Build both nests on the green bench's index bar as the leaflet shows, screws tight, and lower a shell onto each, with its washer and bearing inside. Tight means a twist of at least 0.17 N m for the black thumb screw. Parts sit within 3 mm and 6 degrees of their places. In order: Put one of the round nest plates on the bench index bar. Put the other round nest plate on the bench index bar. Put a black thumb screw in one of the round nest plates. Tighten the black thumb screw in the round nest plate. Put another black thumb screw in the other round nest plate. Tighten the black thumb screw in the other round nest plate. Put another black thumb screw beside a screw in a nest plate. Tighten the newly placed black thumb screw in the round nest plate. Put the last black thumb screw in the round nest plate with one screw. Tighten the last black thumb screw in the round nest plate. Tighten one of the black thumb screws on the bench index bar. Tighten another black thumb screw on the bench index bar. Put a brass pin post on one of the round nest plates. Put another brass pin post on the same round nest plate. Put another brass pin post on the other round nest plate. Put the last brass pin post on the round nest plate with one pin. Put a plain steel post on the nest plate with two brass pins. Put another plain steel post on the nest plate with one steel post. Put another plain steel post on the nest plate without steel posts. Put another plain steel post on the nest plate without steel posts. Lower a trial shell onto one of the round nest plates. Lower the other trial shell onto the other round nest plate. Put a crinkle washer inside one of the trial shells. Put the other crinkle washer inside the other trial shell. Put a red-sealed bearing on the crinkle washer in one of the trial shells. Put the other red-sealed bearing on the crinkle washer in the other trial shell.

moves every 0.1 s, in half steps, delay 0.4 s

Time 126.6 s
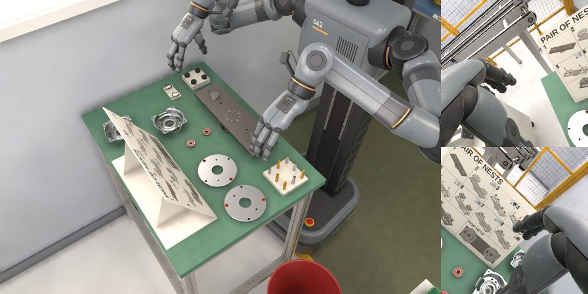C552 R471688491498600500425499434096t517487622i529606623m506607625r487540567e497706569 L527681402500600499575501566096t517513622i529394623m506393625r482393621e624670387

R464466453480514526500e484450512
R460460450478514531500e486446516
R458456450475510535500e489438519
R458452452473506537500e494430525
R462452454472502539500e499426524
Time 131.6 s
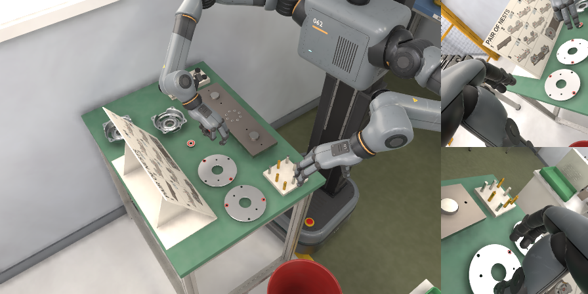C552 R488744455500600500581500442061t517509624i527587625m506587625r487540566e482664545 L561699384500600498599500484096t517513622i529394623m506393625r482393621e669672399

R538550416498506500500 L556548471501536496500
R537552420500504500500 L537540481501524496500
R527548439500504502500 L517524490500512498500
R518540460 L504508499500504498500
R506522483
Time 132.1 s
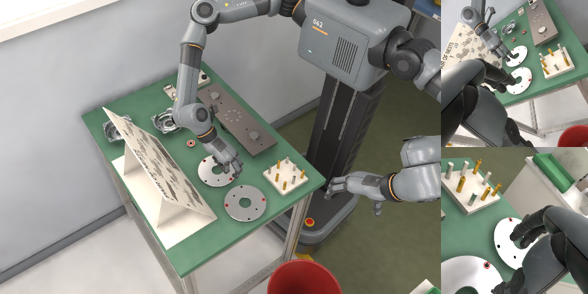C552 R499757432499600500578501437066t517505624i527588625m506588625r487540567e484674523 L582713372499600499574500433096t517513622i529394623m506393625r482393621e670683401

R501506496 L499498504
hold
hold
R498518500
R498536502498500502500
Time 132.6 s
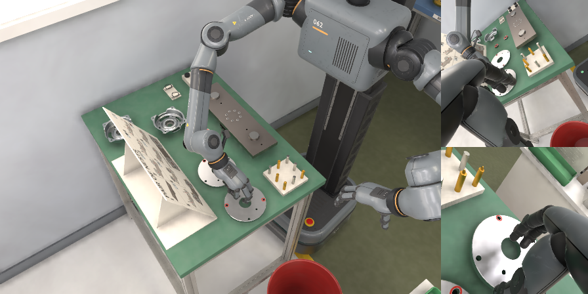C552 R505768417499600501576501435066t517505624i527588625m506588625r487540567e491684509 L587718369500600499566500425096t517513622i529394623m506393625r482393621e669685401

R500536502
R498522500
R500512502
hold
hold
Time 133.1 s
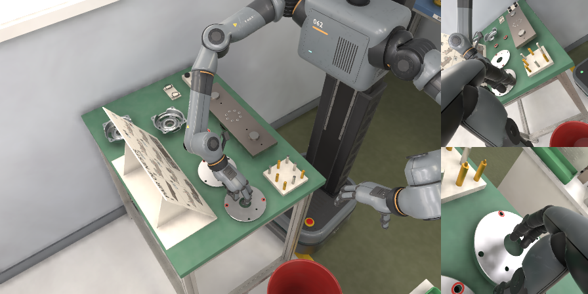C552 R505772417499600500576501435066t517505624i527588625m506588625r487540567e492686508 L587718370500600499566499425096t517513622i529394623m506393625r482393621e669685401

Rt500503500i500498500m500497500
Rt500505500i500496500m500495500
Ri500496500m500495500
Rt500505500i500495500m500495500
Rt500504500i500495500m500495500
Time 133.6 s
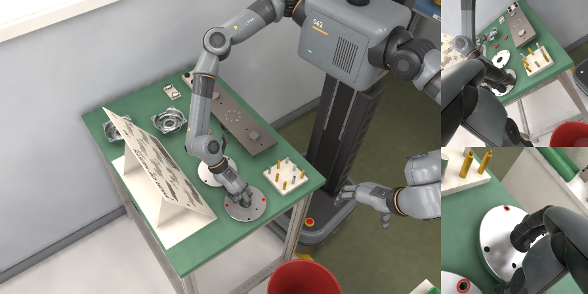C552 R505775417498600499576501435066t517505624i527588625m506588625r487540567e493689508 L587718370500600499566499425096t517513622i529394623m506393625r482393621e669685401

Rt500499500i500495500m500495500
Ri500495500m500495500
Ri500499500m500499500
Rt500511499i500496499m500496499r500500499
R498500500t501522498i499491499m500492498r500500497
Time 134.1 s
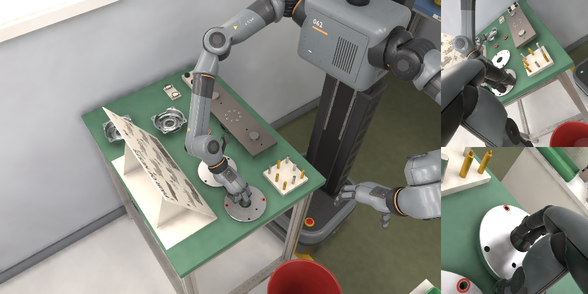C552 R505775417498600499576501435053t517511624i527581625m506580625r487540567e493689508 L587718370500600499566499425096t517513622i529394623m506393625r482393621e669685401

R498496500t502530495i499487498m500487496
R500482500t502527495i499487498r500500497
R501464504t502528494i499484497m500485496r500500497
R507440523500504500500r500500497
R511424550500510500500r500500497
R516434577500512498500r500500497
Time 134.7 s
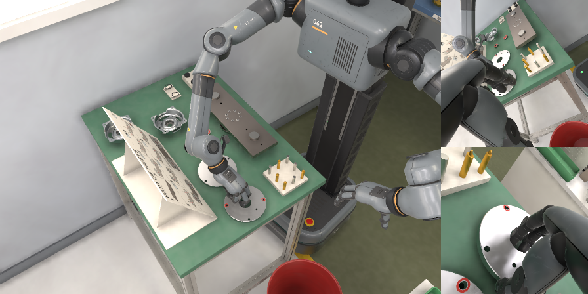C552 R505775417498600500576501435048t517513624i526578625m506577624r487540564e493688508 L587718370500600499566499425096t517513622i529394623m506393625r482393621e669685401

R521454596500514498500
R524468606500516498500r500501497
R526474606500516498500
R526478606500516498500
R524478606500516498500t504528495r500501499
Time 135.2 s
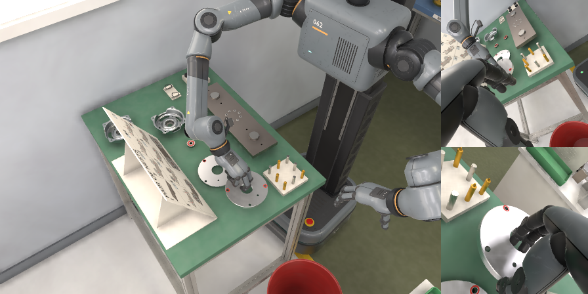C552 R507761427497600500572502431047t516514623i526578625m506577624r487540560e485675520 L587718369500600500566500425096t517513622i529394623m506393625r482393621e669685401

R524478608500516500500
R524480606500516500500
R526492606500514498500
R525506600500512498500
R517526571500510498500
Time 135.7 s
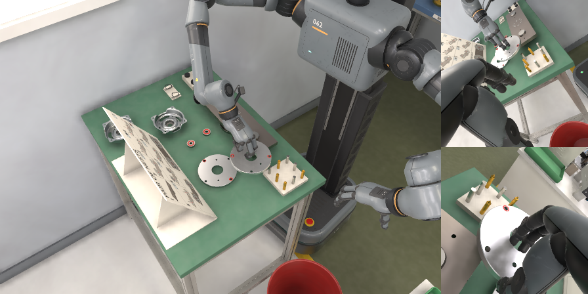C552 R513755456497600500561502420047t516513623i526578625m506577625r487541557e482661546 L587718369500600500566500425096t517513622i529394623m506393625r482393621e669685401

R509538538502506498500
R504528515
R500508500500500500500
hold
hold
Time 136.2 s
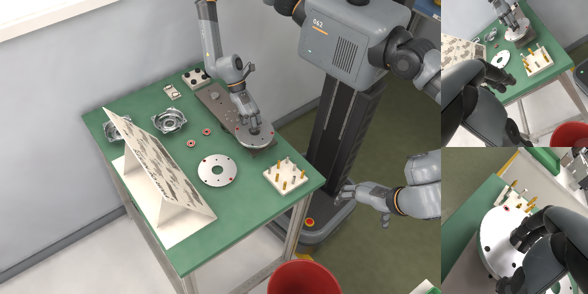C552 R519755482497600500550501413047t517513624i526578625m506576624r487542557e488655569 L587718370500600499566499425096t517513622i529394623m506393625r482393621e669685401

hold
hold
R500500502496500497500
R499502504492500497500
R501504506492500499500
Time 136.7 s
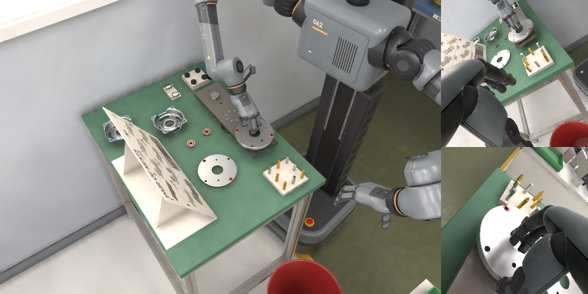C552 R519759483497600501549502413047t517513624i526578625m506576624r487542557e488656568 L587718370500600499566499425096t517513622i529394623m506393625r482393621e669685401

R501504504
R502504500
R502506498
hold
R500500500
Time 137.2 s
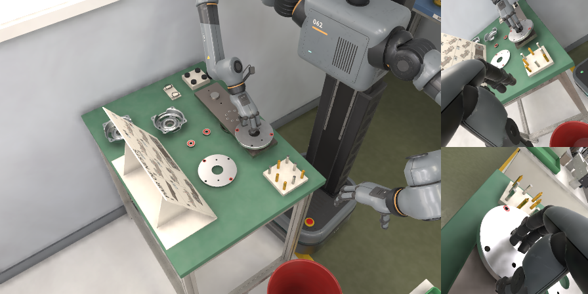C552 R519760484498600498549499413047t517513624i526578625m506576624r487542557e489658571 L587718370500600499566499425096t517513622i529394623m506393625r482393621e669685401

hold
hold
R500502500t502522496i499489498m500490497r500501500
Rt501508499i500496499m500497499r500501500
Rt500499500i500501500m500501500r500499500
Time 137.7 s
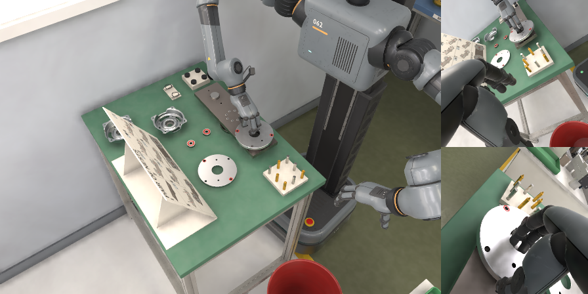C552 R519761484498600497549498413047t517513624i526577624m506576624r487542557e489659571 L587718370500600499566499425096t517513622i529394623m506393625r482393621e669685401

Rt500499500i500502500m500502500r500499500
Rt500499500i500502500m500502500
Rt500499500i500503500m500503500
Rt500496500i501506500m500507500r500500502
Rt500497500i501508500m500509500r500499505
Rt500499500i501508501m500508500r500500506
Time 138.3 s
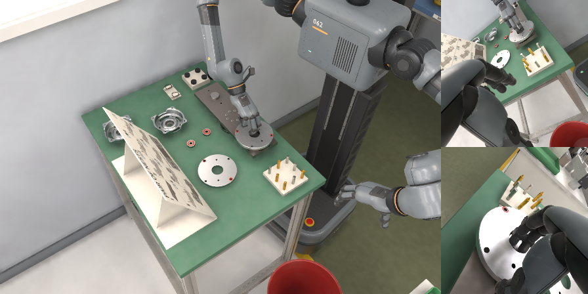C552 R519761484498600497549498413052t517510624i526579624m506578624r487542557e489660571 L587718370500600499566499425096t517513622i529394623m506393625r482393621e669685401

Rm500506500r500499506
Ri500503500r500499505
Ri500502500m500499500
Ri500501500m500497500r500500502
hold
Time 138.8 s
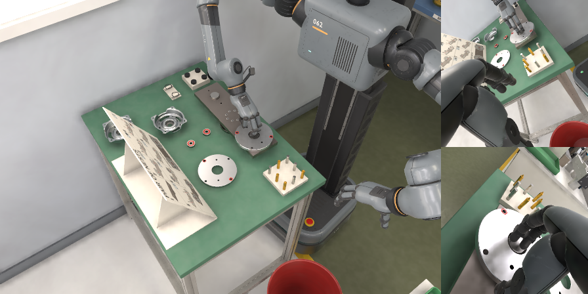C552 R519761484498600497549498413063t517508624i527587625m506587624r487541562e489660571 L587718370500600499566499425096t517513622i529394623m506393625r482393621e669685401

Ri500499500m500497500r500500501
R498498500t500498500i500502500m500502500
R493480495502498500500
R482462483502496500500t500498500i500501500
R457468462502490500500i500499500
R433488442502484500500
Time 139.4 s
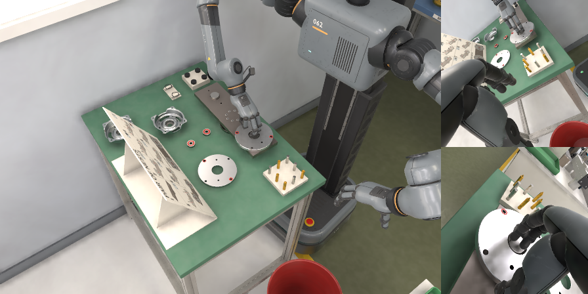C552 R519761484498600497549498413063t517508624i527588625m506586624r487540566e489660571 L587718370500600499566499425096t517513622i529394623m506393625r482393621e669685401

R422506433500480500500
R419514430500478500500i500499500e475532432
R421518431500478500500
R425520431500478500500
R428526436502480500500
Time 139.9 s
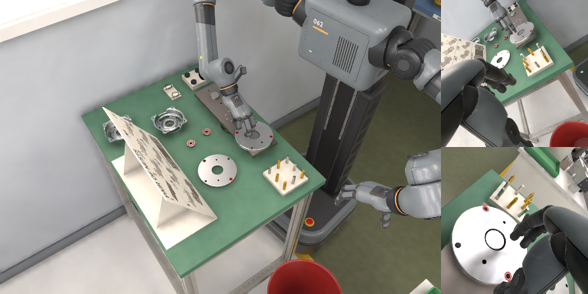C552 R511755477498600498555500417066t517506624i527589625m506588624r487540567e487659568 L587718370500600499566499425096t517513622i529394623m506393625r482393621e669685401

R430532440502482502500
R447538456500488502500
R469538476500494502500
R485524490
R496508497500500502500
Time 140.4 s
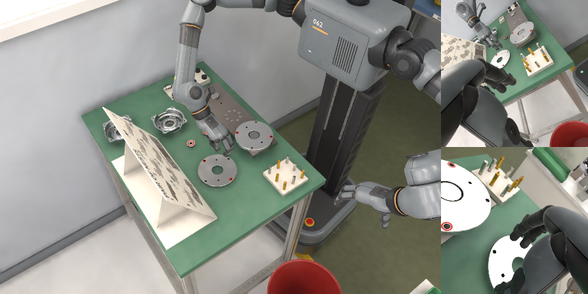C552 R490761458500600499571500430066t517506624i527588625m506588624r487540567e482670547 L587718370500600499566499425096t517513622i529394623m506393625r482393621e669685401

hold
hold
R500518502
R498534502
R500534500
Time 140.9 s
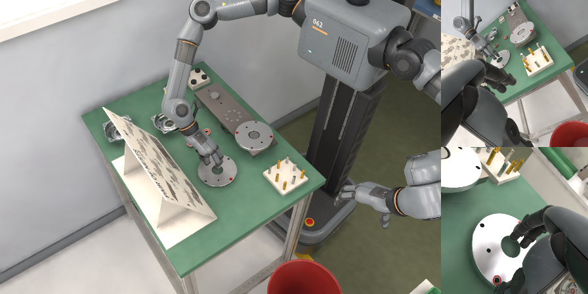C552 R482768452499600500576501435066t517506624i527588625m506588624r487540567e482678537 L587718370500600499566499425096t517513622i529394623m506393625r482393621e669685401

R500524500
R500512500
R502504500
hold
hold
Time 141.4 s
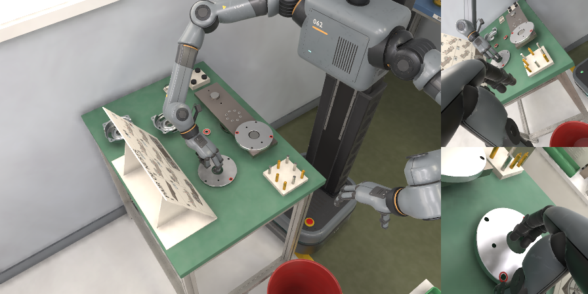C552 R481773452499600500576501435066t517506624i527588625m506588624r487540567e483681536 L587718370500600499566499425096t517513622i529394623m506393625r482393621e669685401

Rt500503500i500498500m500497500
Rt500505500i500495500m500495500
hold
Rt500505500i500495500m500495500
Rt500504500i500495500m500495500
Rt500499500i500495500m500495500
